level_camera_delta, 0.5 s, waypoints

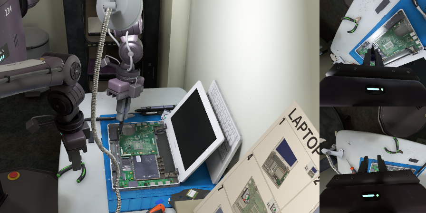R -194 766 792, 0 100 2, -43 -1 90, 26. L -84 764 991, -12 97 -21, 60 24 76, 11. Base. Camera 916, 2 59 81, 100 -4 0

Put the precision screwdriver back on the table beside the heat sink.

R505497533519552500500 L485497506504406533489 B500500500
